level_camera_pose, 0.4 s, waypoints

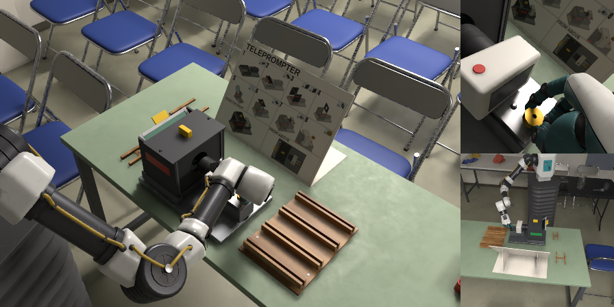R 38 972 832, -25 96 9, 38 1 92, 1, tips 11 42 120, 29 70 127, 3 45 119, -10 40 59, -21 38 54. Base. Camera 1067, 0 69 72, 100 0 0
R509743458475596509538501592001t500500500i500500500m500500500r500500500l500500500 B500500500

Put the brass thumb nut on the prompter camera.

R509743458476597509579514560000t509525487i492472490m501496497l501500500
